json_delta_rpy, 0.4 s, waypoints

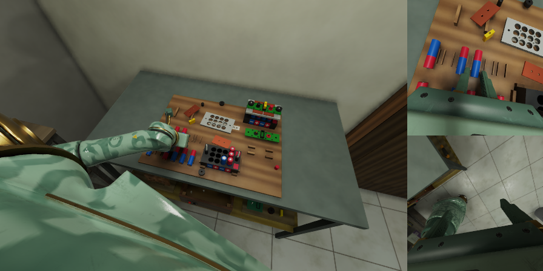R 355 -434 145, 0 0 -100, 0 -100 0, 110. L 397 329 33, 54 17 -83, 30 -95 0, 25. Base. Head 32 55. Camera 118 39 608, 49 31 -82, 54 -84 0

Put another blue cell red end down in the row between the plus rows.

{"right": {"position": {"x": 0.1, "y": -0.2, "z": -0.1}}, "left": {"position": {"x": 1.0, "y": 0.4, "z": -6.1}, "grip": 0.00}, "base": {"forward": 0.0, "left": 0.1, "turn_left": 0.0}}
